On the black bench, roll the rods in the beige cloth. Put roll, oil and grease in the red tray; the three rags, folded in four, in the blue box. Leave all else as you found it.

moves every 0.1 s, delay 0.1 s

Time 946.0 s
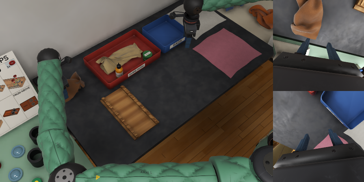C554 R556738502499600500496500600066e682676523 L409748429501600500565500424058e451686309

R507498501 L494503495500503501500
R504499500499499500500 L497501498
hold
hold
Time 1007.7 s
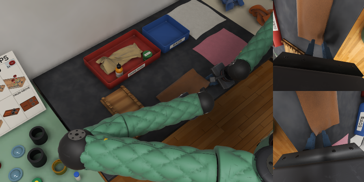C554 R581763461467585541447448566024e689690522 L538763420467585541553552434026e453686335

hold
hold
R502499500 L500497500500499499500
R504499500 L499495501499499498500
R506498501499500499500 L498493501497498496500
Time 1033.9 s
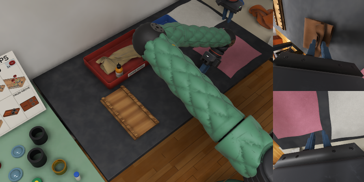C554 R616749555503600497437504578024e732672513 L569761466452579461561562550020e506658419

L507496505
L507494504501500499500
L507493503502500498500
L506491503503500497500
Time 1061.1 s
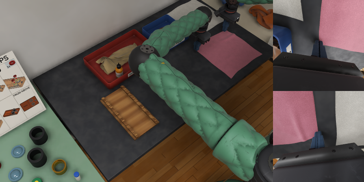C554 R618767555503600497437504578000e732678513 L574767518503600497563496422002e502682418

R501498498
R501495497501500500500
R502493497502500501500
R502492496
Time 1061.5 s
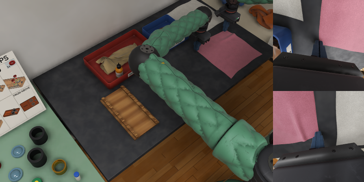C554 R619766555503600497437504578000e732678513 L574767518503600496563496422002e502682418

R501495496501500501500
hold
hold
hold
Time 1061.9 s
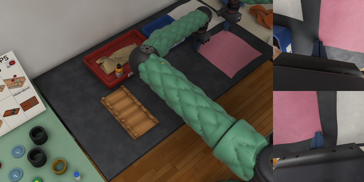C554 R619765554501600499437502578000e734678512 L574767518503600497563496422002e502682418

R501497497500500500526
R502497496
R502497496
R501498497
hold
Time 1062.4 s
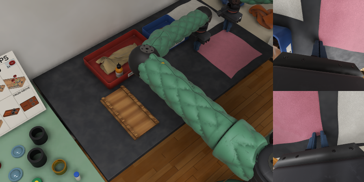C554 R620764553501600499437502578025e735678511 L574767518503600497563496422002e502682418

hold
hold
R500498498
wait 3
R498501499
R496504499
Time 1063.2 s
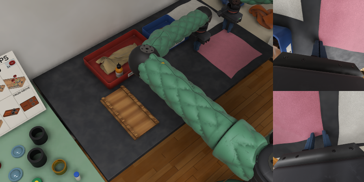C554 R620764553501600499437502578026e735678511 L574767518503600497563496422002e502682418

R497505500
R498504500
R499502499
hold
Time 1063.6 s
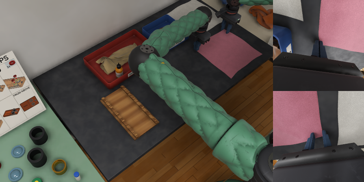C554 R618767554501600499437502578026e733679512 L574767518503600497563496422002e502682418

hold
R501501498500500500496
hold
hold
R501501498500500500496
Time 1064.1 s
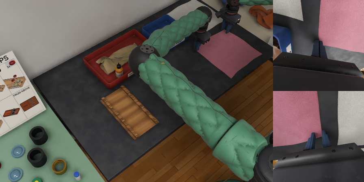C554 R619767554501600499437501578022e734679512 L574767518503600497563496422002e502682418

hold
R501501498500500500496
hold
R501501498500500500496
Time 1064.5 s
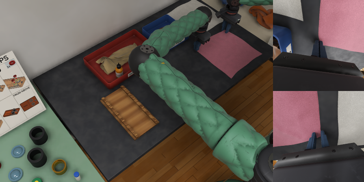C554 R619767554501600499437501578016e734679512 L574767518503600497563496422002e502682418

hold
R500501498500500499497
hold
R501501498499500500497
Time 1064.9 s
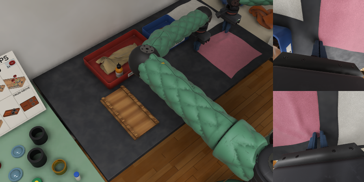C554 R619767553501600500437501578011e734679512 L574767518503600497563496422002e502682418

R501501498
R501501499500500500497
hold
R501501498500501500497
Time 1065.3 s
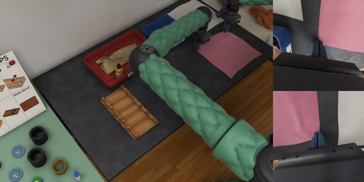C554 R619767554501600499437501578001e734679512 L574767518503600497563496422002e502682418

hold
hold
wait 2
R501501497
hold
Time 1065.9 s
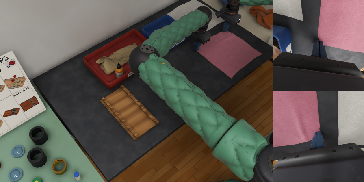C554 R619767553500600499437501578000e734679512 L574767518503600497563496422002e502682418

R502501497
hold
R502501497
hold
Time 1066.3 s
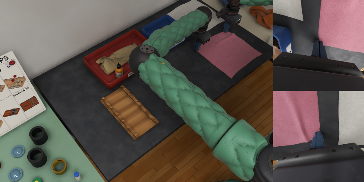C554 R619767553500600499437501578000e734679512 L574767518503600497563496422002e502682418

R501501497
R501501497
hold
R501501497
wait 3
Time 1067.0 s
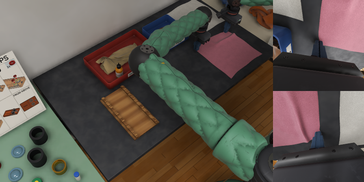C554 R619767553500600499437501578000e735679511 L574767518503600497563496422002e502682418

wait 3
R500498498
R500495498
R501493497
R501493497501500500500
hold
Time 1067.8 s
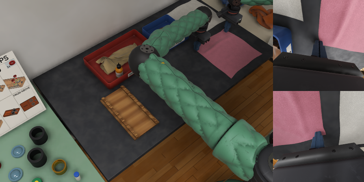C554 R620765552501600500437501578000e736679511 L574767518503600496563496422002e502682418

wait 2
R500497498500500500536
R501497497
R501497497
R501498498
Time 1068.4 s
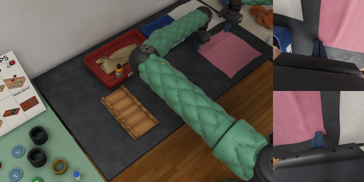C554 R620765552500600500437500578001e736678511 L574767518503600497563496422002e502682418

hold
hold
R500498498
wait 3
R499501499e492499504
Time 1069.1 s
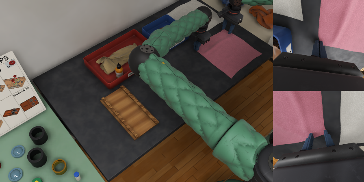C554 R620764552500600500437500578036e736678511 L574767518503600497563496422002e502682418

R498504500501500501500
R498505500
R500505500
R500503499
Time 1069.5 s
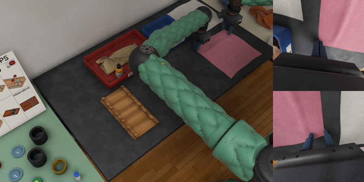C554 R620766552500600501437499578036e736678511 L574767518503600497563496422002e502682417

hold
hold
R500502498500500500490
R501502498500500500490
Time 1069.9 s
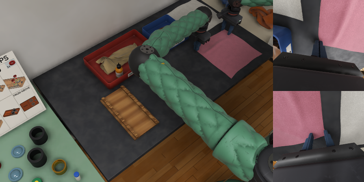C554 R620767552500600500437500578036e736678511 L574767517503600497563496422002e502682418

R501502497500500500490
R502502497500500500493
hold
hold
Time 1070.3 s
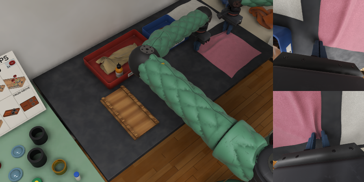C554 R620767552500600500437500578019e736678511 L574767517503600497563496422002e502682418

hold
R501501498500500500490
R501501497500500500490
R501501497500500500495
R502501497500500500495
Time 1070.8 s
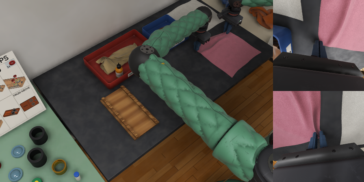C554 R620767551500600500437500578003e736678511 L574767517503600496563496422002e502682418

R502501497
hold
R501501497
hold
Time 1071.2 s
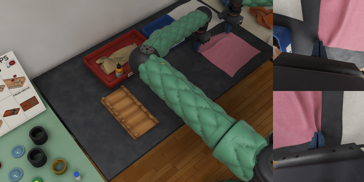C554 R621767551500600500437499578003e737678511 L574767517503600496563496422002e502682418

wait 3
R501499497 L500498498
R501498497 L501496497
R502494496499500499500 L502492496
R503490495 L503487495
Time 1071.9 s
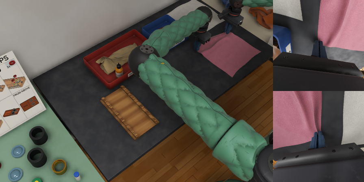C554 R621766551500600500438500578003e737678510 L574766517503600496563496422002e501682417

R503486494499500499500e496501503 L503484494e504495503
R504485494498500498500e495498501 L504483493499500499500e504494504
R504485495e494496502 L504483493
R504486495499500499500 L504484493
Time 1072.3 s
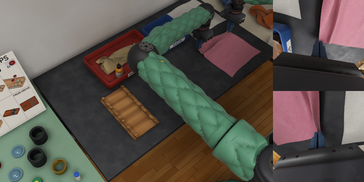C554 R623761549502600498438503578003e739676510 L576759515503600496563494422002e500677417

R504486494499500499500 L505484493
R504486493 L506484492
R505487493 L506485491501500501500
R505489492501500501500 L506487490502500501500
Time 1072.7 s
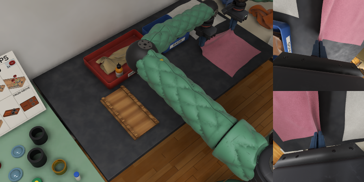C554 R624756547503600497438504578003e741676509 L578754512503600496563495422002e500674416

R506490492502500502500 L507488489502500502500
R507490491502500502500 L508489489503500502500
R507491491503500502500 L509490489504500503500
R507492490504500502500 L508491488503500503500
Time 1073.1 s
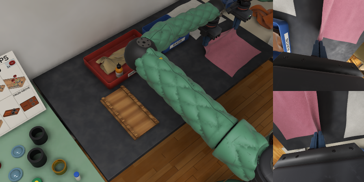C554 R627752543500600500437500578003e746675506 L581749508500600500563500422002e498670415

R507493491504500503500 L508491488503500503500e504493503
R507493491503500503500 L508491488504500503500e503492502
R506493491503500503500 L508492489504500503500e504495503
R505494492503500502500 L507494490503500502500e504498503
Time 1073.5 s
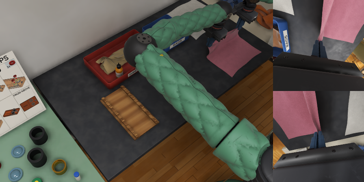C554 R630750540496600505438493578003e752675502 L585746503495600506563508422002e498665414

R504496494502500502500 L504495493e504499503
R502497497 L502496496501500501500
hold
R500498498
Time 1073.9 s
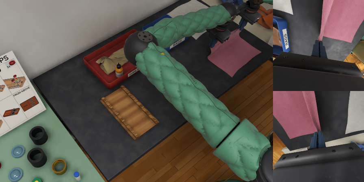C554 R632749538493599508438490578003e756676500 L587744501493599509562511423002e498662414

hold
R500498498501500500500 L500498498
hold
hold
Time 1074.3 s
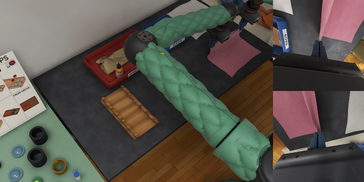C554 R632749538493599508438489578003e756676500 L587744501493599508562511423002e498662414

hold
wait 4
R501498498 L501499497
R502498497501500501500 L503499495501500501500
R504499495502500502500 L505499493502500502500
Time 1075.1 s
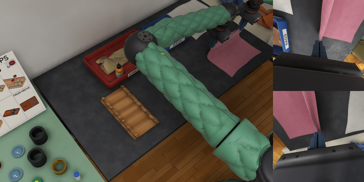C554 R632749538493599508438489578003e756676500 L587745501493599508562511423002e498662414

R506499493503500502500 L508499490503500502500
R507500491504500503500 L510500488504500503500
R508500490504500503500 L511501487504500503500
R509500491504500503500 L510501487504500503500
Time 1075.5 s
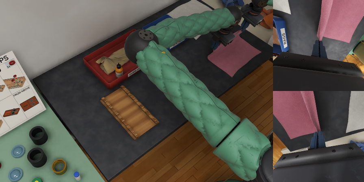C554 R634749536490599512438484577003e761676496 L590745498490599513562516423002e499661414

R508500491504500503500 L510501487504500503500
R508501491505500503500 L511501487504500504500
R508501490505500504500 L511501487505500504500e509497507
R509502490504500504500 L511503487505500503500e511497508
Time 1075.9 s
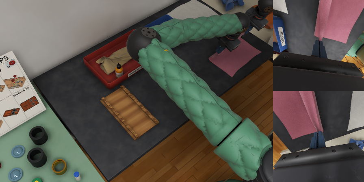C554 R638750532485597520439475575003e769678490 L596746492484597520561525425002e502658416

R508502491504500503500 L510504487504500503500
R507504491504500503500 L510505487504500504500
R507505491504500503500 L509506488504500504500
R508504491505500504500 L509507489504500503500
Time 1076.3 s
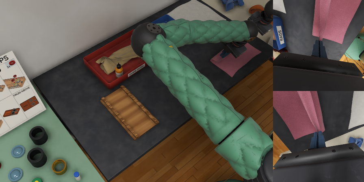C554 R642752529480595525441468574003e773679486 L600748487480595525559533426002e504657418

R508505491505500504500 L509508488504500503500
R508506491504500503500 L509508488504500503500
R507506492504500503500 L509508489504500503500
R507506492504500504500 L508509489504500504500
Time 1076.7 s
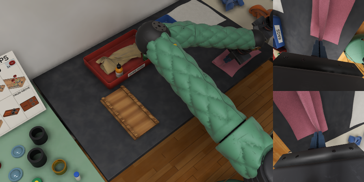C554 R645755525475591532443460571003e780680479 L604753482475591532557541429002e509658421

R507506492504500504500 L508509489504500504500
R507507492505500503500 L508509489504500503500
R506507493505500503500 L508510490503500503500e514505510
R505507493505500503500 L508511490503500503500e514504510
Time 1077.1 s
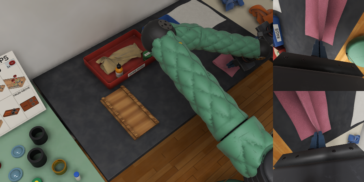C554 R648758522470588537445453569003e784680475 L607757479471588537555547431002e513659424

R506507492504500504500 L507510490504500503500
R506507493504500504500 L507510491503500502500
R504505495504500503500 L506508492502500502500
R503503496 L503505494502500502500
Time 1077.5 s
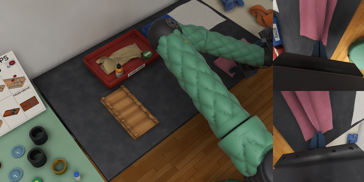C554 R651762520466584542448445565003e788681470 L611762475467585541553552434002e518660427

R502502497502500501500 L502502496
L501501497
R500498498
hold
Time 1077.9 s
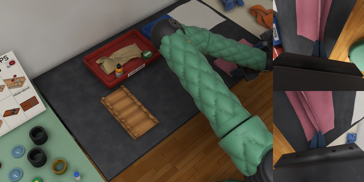C554 R652764519464582545449443564003e789681469 L612764474466584543552555434002e520662429

hold
R500497499500500500517 L500497499500499500514
R500496499 L500496498
R501496498 L500496498
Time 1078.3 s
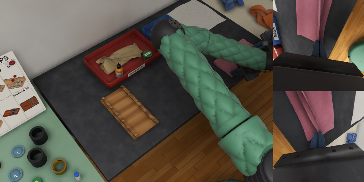C554 R652763519464582545449443564003e789680469 L612764474466584542553554435009e520662429

R501495496 L500496498
R502495496 L501496497
R502496496 L502496496
hold
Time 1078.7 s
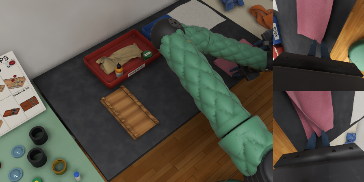C554 R652762518464582545449443564020e790680467 L613762473466584542553554435016e520661429

R501498498
hold
hold
R500498498 L500498498
R501498496 L501497497
